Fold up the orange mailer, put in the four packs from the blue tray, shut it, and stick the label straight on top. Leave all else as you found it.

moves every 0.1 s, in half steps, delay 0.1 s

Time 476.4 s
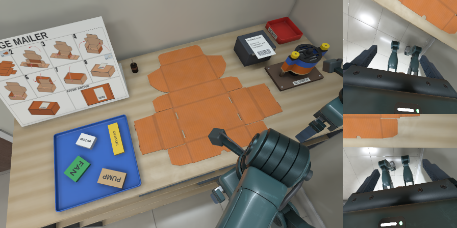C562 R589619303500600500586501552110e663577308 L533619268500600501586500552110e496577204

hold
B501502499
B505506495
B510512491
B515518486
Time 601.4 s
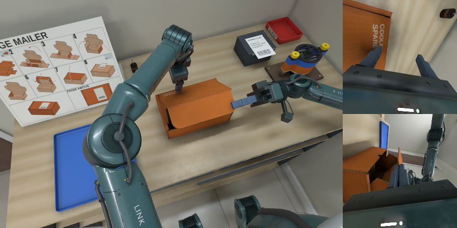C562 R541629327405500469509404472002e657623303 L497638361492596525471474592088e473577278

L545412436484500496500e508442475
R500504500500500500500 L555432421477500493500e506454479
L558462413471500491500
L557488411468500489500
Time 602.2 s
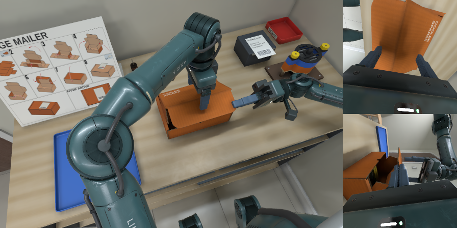C562 R542629326405500469508403476002e657623303 L516626331503600492470509595088e473569274

hold
hold
hold
hold
R502502501498500499514
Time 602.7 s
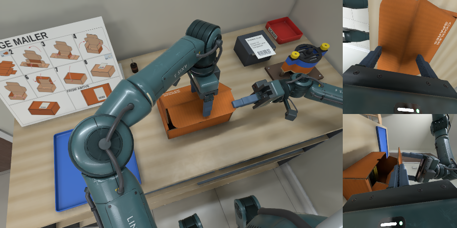C562 R542629326405500469508403476002e657623303 L517628329504599487470513595088e472570274

R504502501
R513500505
R524500510504500500500
R537506521518498503500
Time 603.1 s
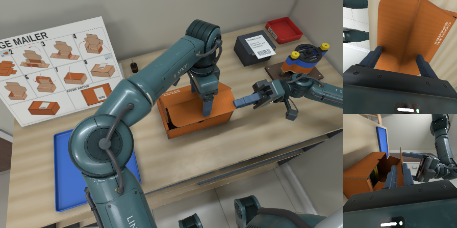C562 R543629327405500469508403477016e658622302 L517628329504599487470513595088e472570274

R544512530536496506500
R526516532554494511500
R502520527562492512500
R490524526568492512500
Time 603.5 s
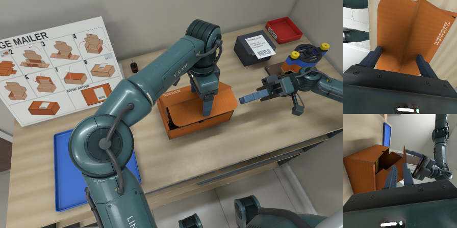C562 R550632333406505467513415449016e658624302 L517628329504599487470513595088e472570274

R487522527568492512500
R487522527568492512500e476504516
R489522528568492512500
R489522528568492512500
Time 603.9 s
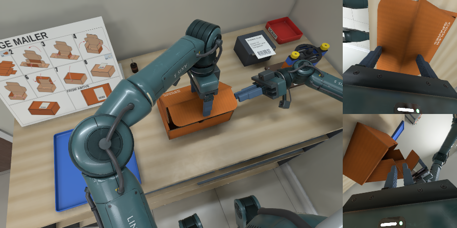C562 R548636338407513466522446419016e654625305 L517628329504599487470513595088e472570274

R487524527566492511500
R480532518555494509500
R475538509540496507500
R481536503522498504500
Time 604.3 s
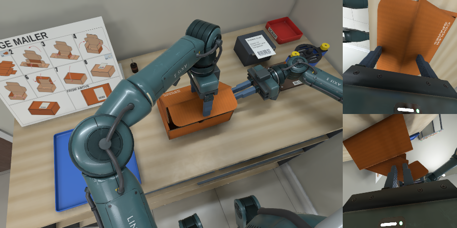C562 R545642343408522469530490405016e649628307 L517628329504599487470513595088e472570274

R493526501
R500518500
R501518498
hold
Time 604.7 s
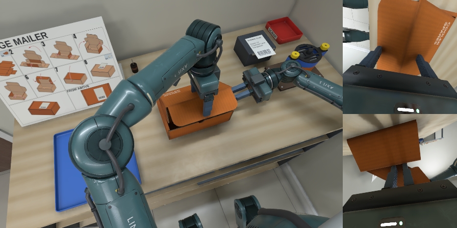C562 R543646344407522471530501405016e647631307 L517628328504599487470513595088e472570274

hold
L499500502498498499500
L499502504498496499500
L500508506507498503500
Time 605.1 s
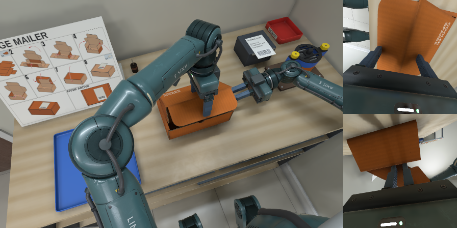C562 R543646344407522471530501405016e647631307 L517628329505599487469514594088e472570275

L500516506519500507500
L497520507523500507500
L496522511521500506500e490484487
L494522515515500506500
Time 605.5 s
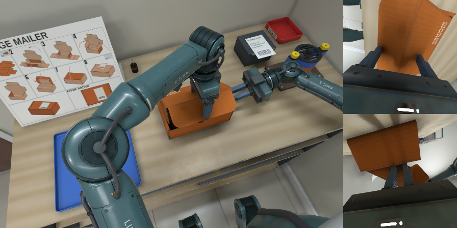C562 R543646344407522471530501405016e647631307 L517631330501600499468501595089e470568272

L494522515511500504500
L493522519507500503500
L492522520
L491522522498500499500
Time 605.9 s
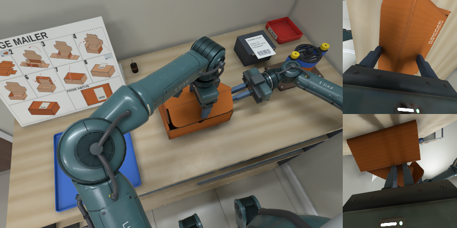C562 R543646343407522471530501405016e647631307 L516634332498600506468494595089e470568272

L493522519493500497500
L495522513
L497524507502500501500
L499526504509500504500
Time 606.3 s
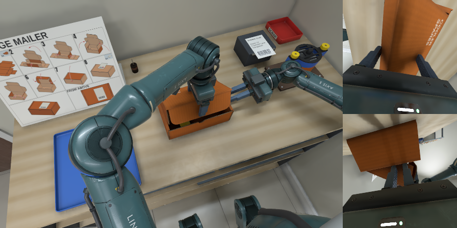C562 R543646344407522471530501405016e647631307 L515638335499600503468497595089e471572275

L500530500513500505497
L501532498513500505500
L500532494509500504500
L500526496
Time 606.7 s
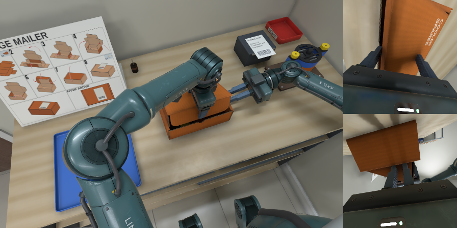C562 R543646343407522471530501405016e647631307 L515642335495599514468485594086e470570273

L501520498493500497500
hold
hold
hold
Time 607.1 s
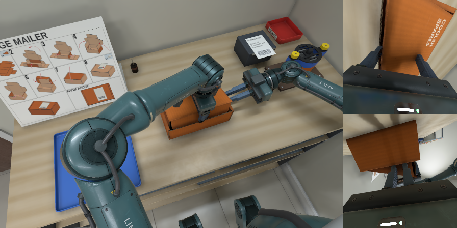C562 R543646343407522471530501405016e647631307 L515644335495599515468484593086e470570273

R499502504500500500500
hold
hold
hold
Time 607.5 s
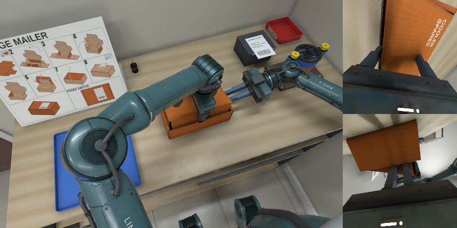C562 R542646344407521471530502405016e647631307 L515644335495599515468484594086e470570273

hold
R499502502500500500500
hold
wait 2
R499502502500500500520 L503496488487500495500
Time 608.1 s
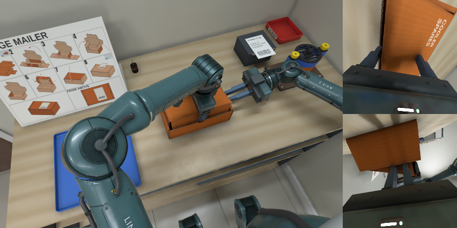C562 R542646344407521471530502405016e647631307 L515644335495599515468484594087e470570273

L507486477479500494500
R500502500 L508492475
L508504480496500499500
L506516485
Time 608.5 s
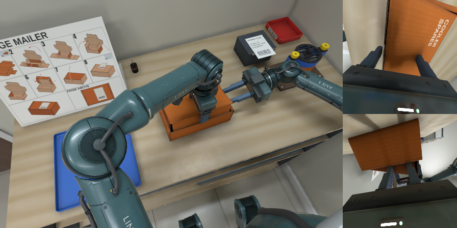C562 R542645344407521471531502405036e647631307 L516643331498600507468493594086e469570273

R502500501499500497500 L505522487
R506488502498498495500 L504524489
R511476504504500491500 L504524491494502498503
R510472517522514477500 L500520494
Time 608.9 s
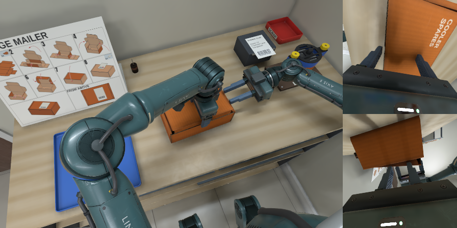C562 R544643344408524470531501405036e648628308 L517647329498600506468493595089e468572273

R510476530540530458500 L499516497
R511476537550538451500 L499512497
R513474542552538450500 L499502497
R523476546555538449500 L492466499497510501500
